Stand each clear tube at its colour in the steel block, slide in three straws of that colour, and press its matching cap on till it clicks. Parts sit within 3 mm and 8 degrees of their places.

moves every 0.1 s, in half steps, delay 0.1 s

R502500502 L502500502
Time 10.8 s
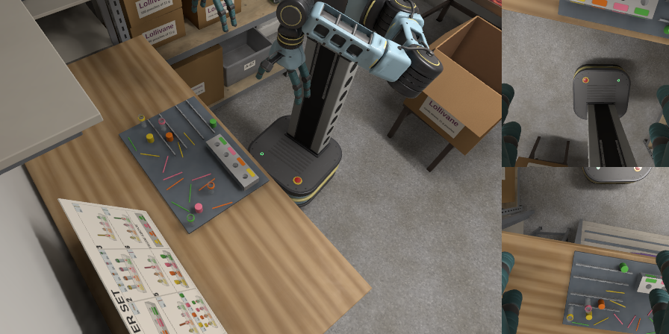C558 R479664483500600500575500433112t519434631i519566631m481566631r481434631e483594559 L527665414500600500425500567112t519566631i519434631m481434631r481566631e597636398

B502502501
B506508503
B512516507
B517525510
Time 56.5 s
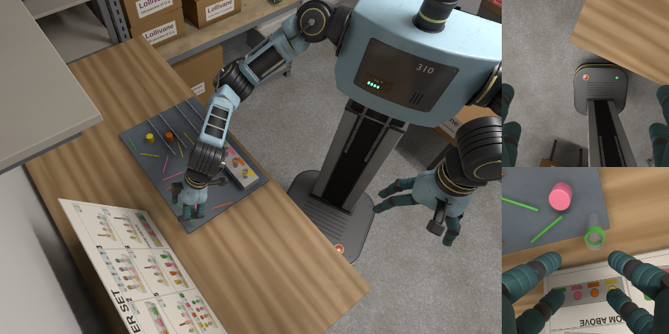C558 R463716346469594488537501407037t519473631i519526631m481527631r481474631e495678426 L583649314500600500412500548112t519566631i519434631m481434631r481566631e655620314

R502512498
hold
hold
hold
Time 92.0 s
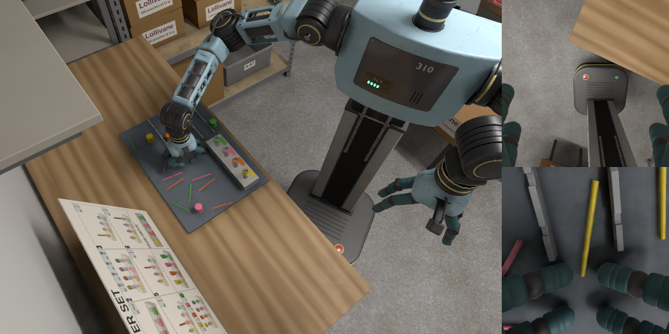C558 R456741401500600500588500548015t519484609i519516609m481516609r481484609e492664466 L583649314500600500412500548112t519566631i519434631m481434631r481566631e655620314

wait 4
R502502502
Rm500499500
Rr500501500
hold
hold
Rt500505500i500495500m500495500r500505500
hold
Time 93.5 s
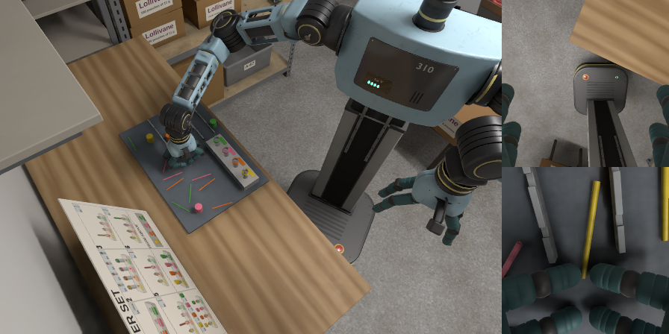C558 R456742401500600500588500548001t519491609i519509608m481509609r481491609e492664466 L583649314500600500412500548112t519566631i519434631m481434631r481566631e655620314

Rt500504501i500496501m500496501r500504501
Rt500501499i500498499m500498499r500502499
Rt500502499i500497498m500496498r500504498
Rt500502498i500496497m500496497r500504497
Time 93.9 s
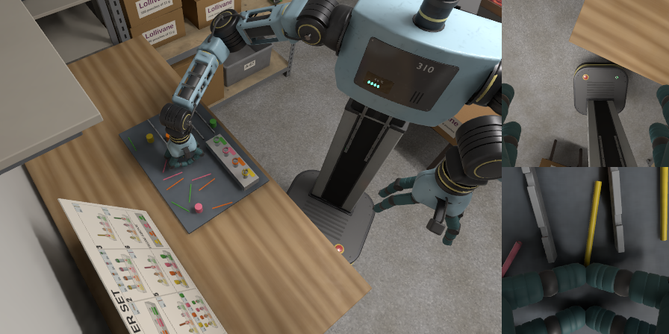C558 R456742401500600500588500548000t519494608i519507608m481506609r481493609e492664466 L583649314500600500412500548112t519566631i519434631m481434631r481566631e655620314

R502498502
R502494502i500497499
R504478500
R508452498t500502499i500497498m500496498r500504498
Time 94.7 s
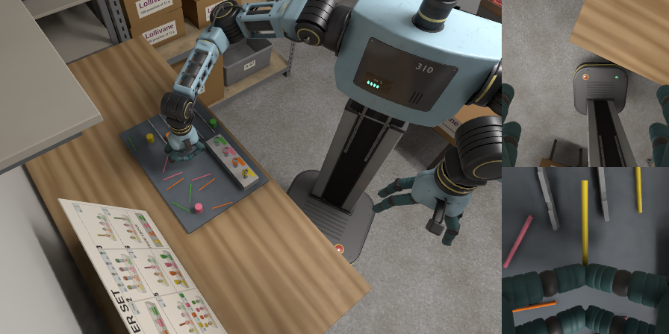C558 R461727397501599487589505545000t519495608i519506608m481506608r481494608e494660473 L583649314500600500412500548112t519566631i519434631m481434631r481566631e655620314

R595382451418522487500t500504497m500493495r500507495
R601390453410524483500t500505497i500493495
R606404457406524479500t500505496i500492494m500492494r500508494
R608418461404522475500
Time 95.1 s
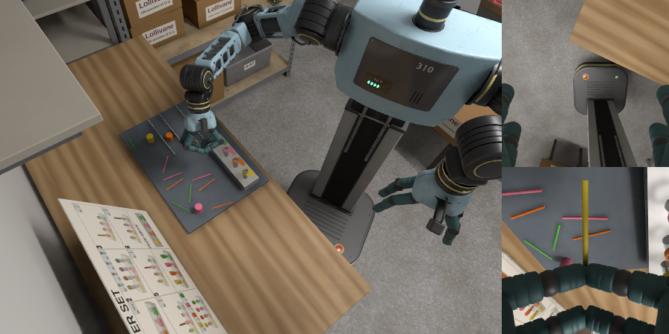C558 R477708388504581442595515528000t519495608i519506608m481505608r481494608e516674484 L583649315500600500412500548112t519566631i519434631m481434631r481566631e655620314

R608434469402520471500t500506496i500491493m500491493r500509493
R606448475402516469500
R598466483404514469500t500507495i500490492m500490492r500510492
R588484489406510469500
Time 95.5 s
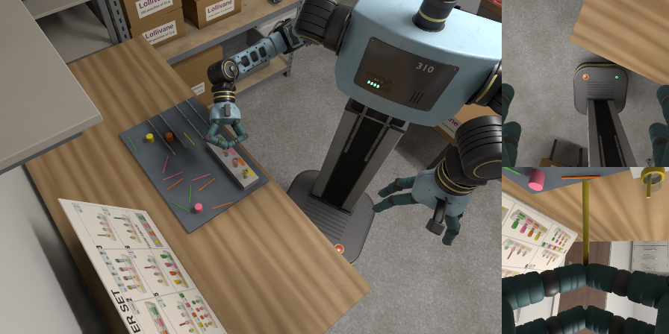C558 R495698382507539408599509512000t519495608i519506609m481505608r481495608e548684484 L583649314500600500412500548112t519566631i519434631m481434631r481566631e655620314

R568498495422508475500i500489490m500489491r500511491
R546510497444504483500
R526516500468502490500t500508494i500487489m500488490r500512490
R512518500484500494500m500487490r500513490
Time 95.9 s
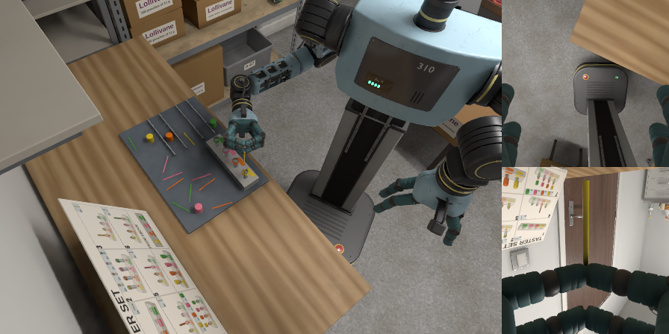C558 R504698381506502400600501506000t519495608i519506609m481505608r481495608e566688476 L583649314500600500412500548112t519566631i519434631m481434631r481566631e655620314

R504516502t500508493i500486488m500487489r500513489
Rt500509492i500486487r500514488
R502504502i500485487m500486488
Rt500510492i500485486m500486487r500515487
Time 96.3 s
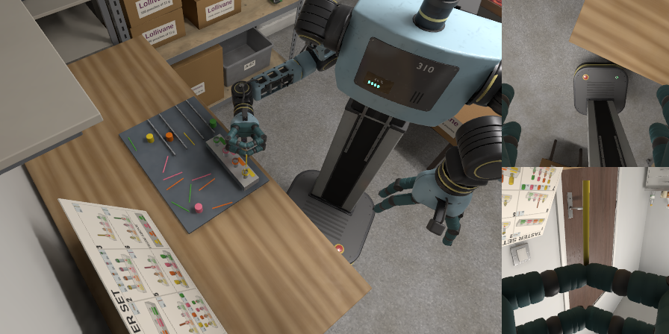C558 R505700381506500400600500506000t519495608i519506609m481505608r481495608e567688474 L583649314500600500412500548112t519566631i519434631m481434631r481566631e655620314

Rm500485487
Rt500510491i500484485m500485486r500515486
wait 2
R500500502
hold
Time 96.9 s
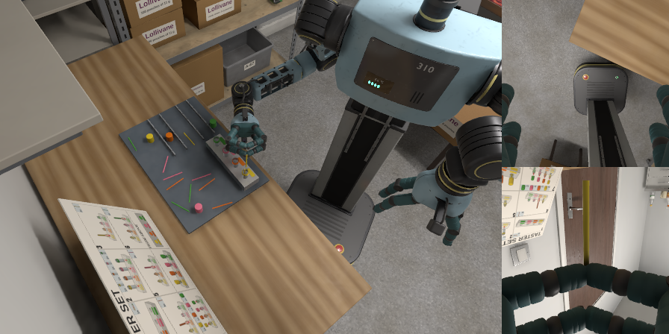C558 R505700381506500400600500506000t519495608i519506609m481505608r481495608e567688474 L583649314500600500412500548112t519566631i519434631m481434631r481566631e655620314

hold
R500500502
R502504502
R504508504
R504510504
R504512504
R502514502
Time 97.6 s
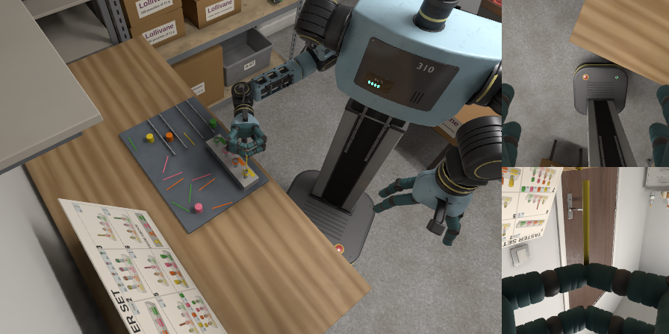C558 R505702382506500400600500506000t519495608i519506609m481505608r481495608e567688474 L583649314500600500412500548112t519566631i519434631m481434631r481566631e655620314

R500514500
R498514500
R498514500
R500514502
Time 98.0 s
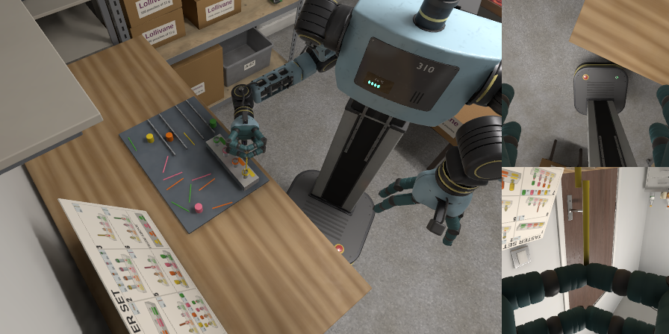C558 R505704381506500400600500506000t519495608i519506609m481505608r481495608e566689473 L583649314500600500412500548112t519566631i519434631m481434631r481566631e655620314

R500512502
R502514502
R502514500
R502514500
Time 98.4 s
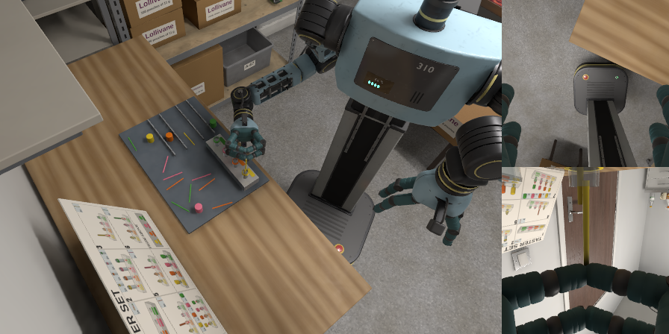C558 R505707381506500400600500506000t519495608i519506609m481505608r481495608e566690473 L583649314500600500412500548112t519566631i519434631m481434631r481566631e655620314

R502514502
R502514502
R502514502
R502514500
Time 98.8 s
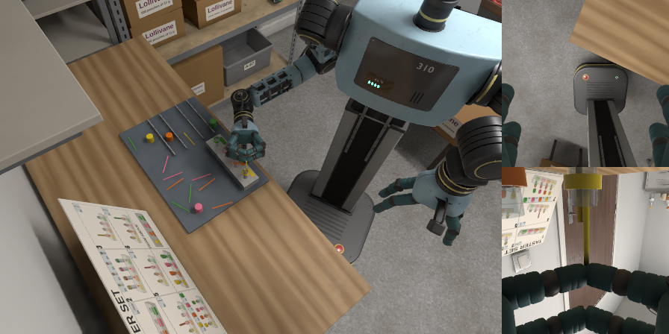C558 R505709381506500400600500506000t519495608i519506609m481505608r481495608e566690472 L583649314500600500412500548112t519566631i519434631m481434631r481566631e655620314

R502514500
R502514500
R502514502
R502512502
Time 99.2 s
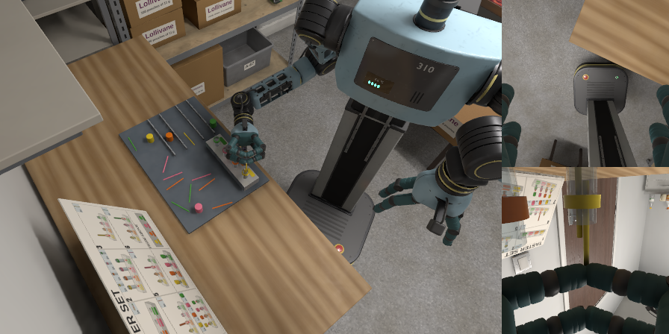C558 R505712381506500400600500506000t519495608i519506609m481505608r481495608e566691471 L583649314500600500412500548112t519566631i519434631m481434631r481566631e655620314

R502512502
R502508502
hold
R502502502
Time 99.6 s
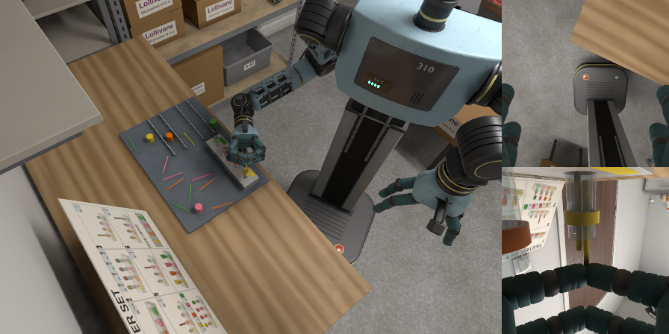C558 R505714381506500400600500506000t519495608i519506609m481505608r481495608e566691471 L583649314500600500412500548112t519566631i519434631m481434631r481566631e655620314

hold
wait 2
Rt500506496i500490492m500491493r500509493
Rt500501499i500499499m500499499r500501499
Rt500498500i500502500m500502500r500498500
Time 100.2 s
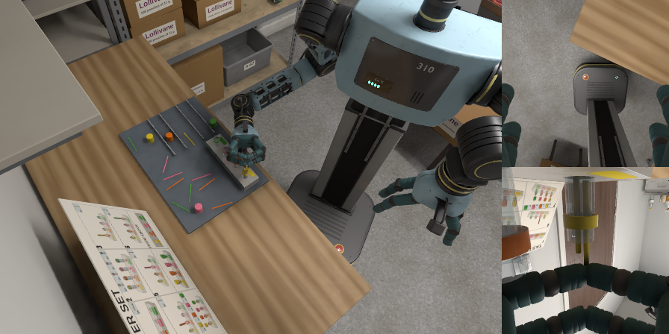C558 R505714381506500400600500506000t519495608i519506609m481505608r481495608e566691471 L583649314500600500412500548112t519566631i519434631m481434631r481566631e655620314

Rt500496500i500504500m500504500r500496500
Rt500490500i500510500m500508500r500492500
Rm500508500r500492500
Ri500506500
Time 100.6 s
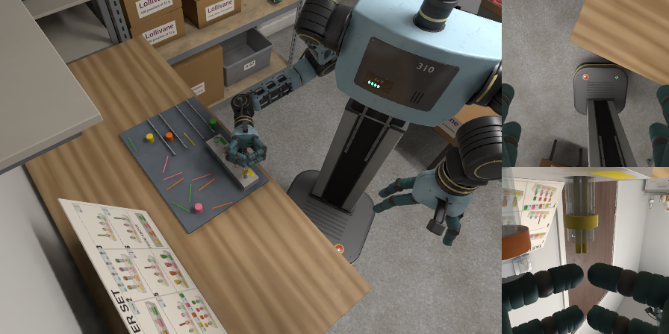C558 R505714381506500400600500506009t519487608i519513609m481512609r481488609e566691471 L583649314500600500412500548112t519566631i519434631m481434631r481566631e655620314

Rt500497501
hold
hold
R500498502
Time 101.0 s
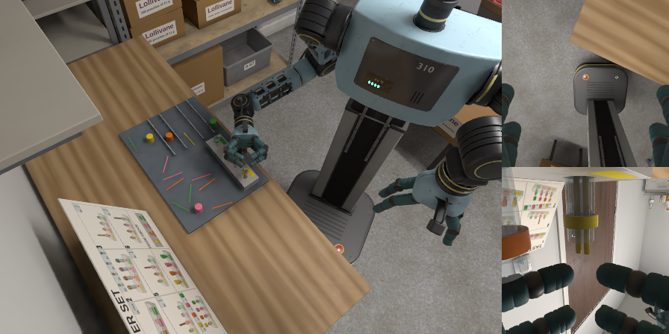C558 R505714381506500400600500506014t519485609i519515609m481515609r481485609e566691471 L583649314500600500412500548112t519566631i519434631m481434631r481566631e655620314

R500494502e504502494
R500492502
hold
R502494500
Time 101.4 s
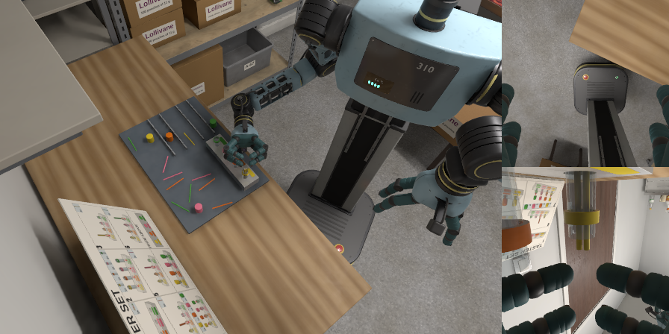C558 R505713381506500400600500506014t519485609i519515609m481515609r481485609e566691470 L583649314500600500412500548112t519566631i519434631m481434631r481566631e655620314

hold
hold
hold
R500492502
R500486502504500500500
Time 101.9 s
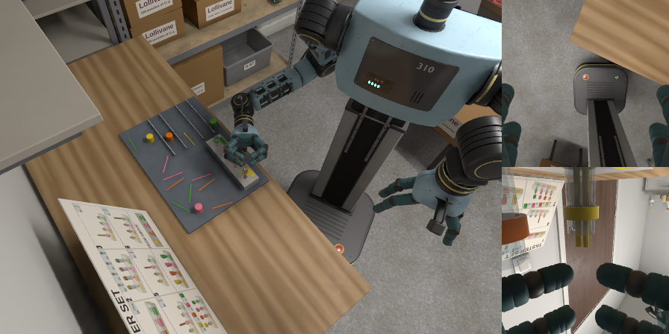C558 R505713381506500400600500506014t519485609i519515609m481515609r481485609e567691470 L583649314500600500412500548112t519566631i519434631m481434631r481566631e655620314

R494480498520500500500
R486480494538500502500
R472482488556500503500
R458484484568500505500e397480557
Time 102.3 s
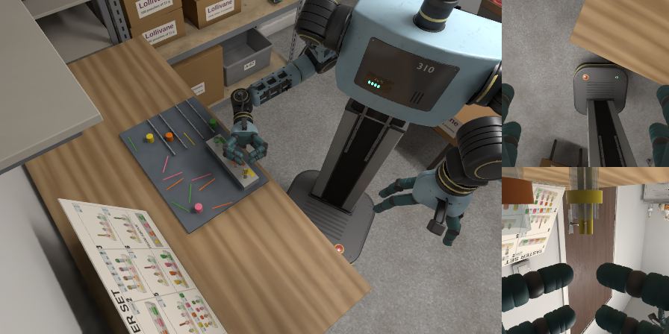C558 R504710380507514401600499506014t519485609i519515609m481515609r481485609e562688477 L583649314500600500412500548112t519566631i519434631m481434631r481566631e655620314

R446488481574500505500
R436494479578502505500
R424500477584504505500
R410504477592506505500
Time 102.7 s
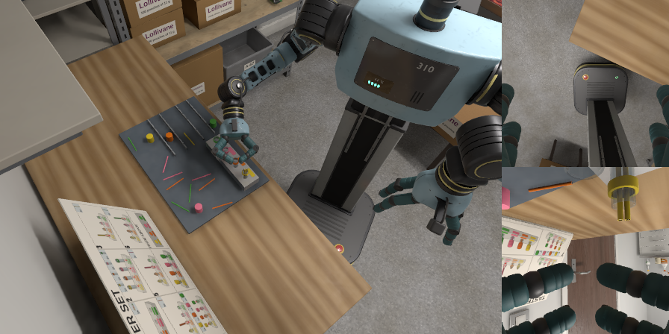C558 R495710377508554416600498508014t519485609i519515609m481515609r481485609e536686481 L583649314500600500412500548112t519566631i519434631m481434631r481566631e655620314

R396510477596516499500
R386514479598530493500e299446382
R380520485594544491500e334442362
R376522489588556491500e376452349
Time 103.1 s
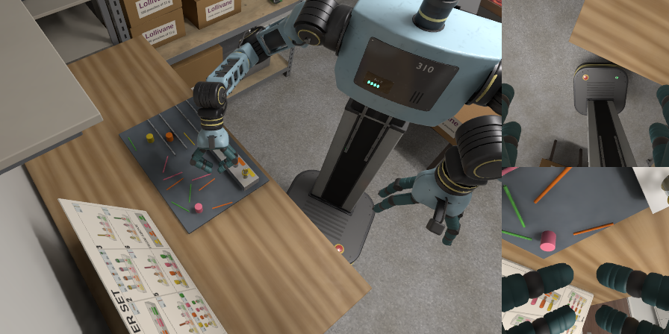C558 R478714373505589455600494497014t519485609i519515609m481515609r481485609e502679464 L583649314500600500412500548112t519566631i519434631m481434631r481566631e655620314

R370528492574568493500e418466349
R368536492558578495500e452480351
R378552491538582498500
R394566491518582498500
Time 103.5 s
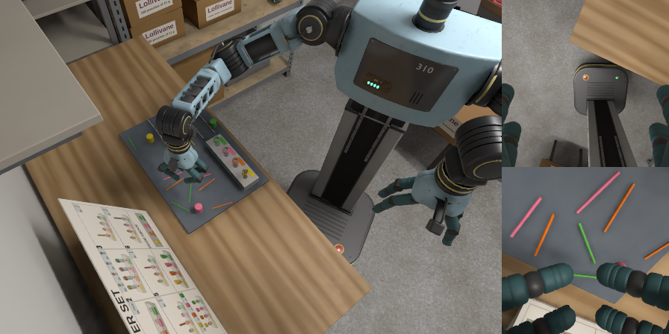C558 R456720373501600495590497457015t519484609i519515609m481515609r481485609e491674440 L583649314500600500412500548112t519566631i519434631m481434631r481566631e655620314

R426570493506564502500
R456566495500544502500
R482554496498524504500
R496538496
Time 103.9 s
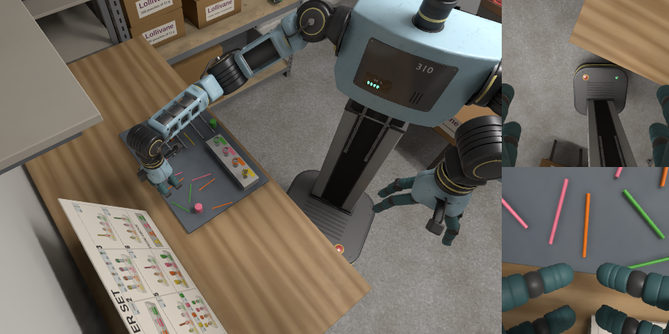C558 R442731372501600501569500428015t519484609i519515609m481515609r481485609e492674430 L583649314500600500412500548112t519566631i519434631m481434631r481566631e655620314

R504524496
hold
hold
hold
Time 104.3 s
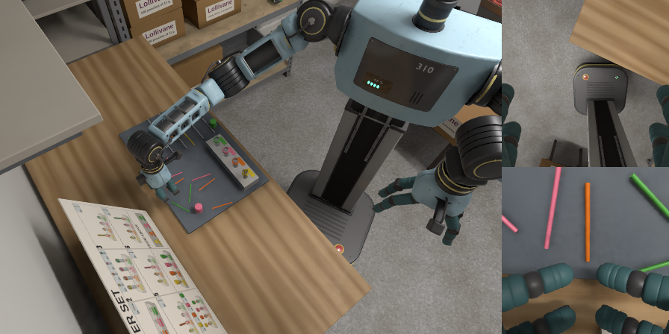C558 R442735372500600500567500426015t519484609i519515609m481515609r481485609e492675430 L583649314500600500412500548112t519566631i519434631m481434631r481566631e655620314

R504498500500500500500
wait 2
R504512500
R506524500
R506530500
